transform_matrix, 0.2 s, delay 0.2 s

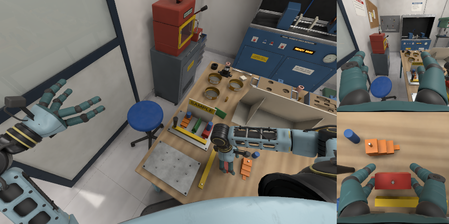R 242 -354 64, -33 -36 -87, -74 67 1, 70, tips 19 -43 131, 19 43 131, -19 46 131, -19 -46 131. L 448 157 450, 73 -68 -7, -68 -73 -2, 112, tips 19 66 131, 19 -66 131, -19 -66 131, -19 66 131. Base. Camera 123 -19 749, 57 -14 -81, -24 -97 0
right matrix: -0.579 -0.744 -0.333 0.242 -0.649 0.668 -0.364 -0.354 0.494 0.006 -0.870 0.064; gripper: 0.070; thumb: 0.019 -0.043 0.131; index: 0.019 0.043 0.131; middle: -0.019 0.046 0.131; ring: -0.019 -0.046 0.131
left matrix: 0.036 -0.680 0.732 0.448 -0.067 -0.733 -0.677 0.157 0.997 -0.025 -0.072 0.450; gripper: 0.112; thumb: 0.019 0.066 0.131; index: 0.019 -0.066 0.131; middle: -0.019 -0.066 0.131; ring: -0.019 0.066 0.131
base: 0.000 0.000 0.000

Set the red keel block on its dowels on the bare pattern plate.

right matrix: -0.715 -0.567 -0.408 0.245 -0.496 0.824 -0.275 -0.339 0.492 0.006 -0.870 0.091; gripper: 0.072; thumb: 0.019 -0.044 0.131; index: 0.019 0.045 0.131; middle: -0.019 0.035 0.131; ring: -0.019 -0.035 0.131
left matrix: 0.036 -0.680 0.732 0.448 -0.066 -0.732 -0.678 0.158 0.997 -0.024 -0.071 0.450
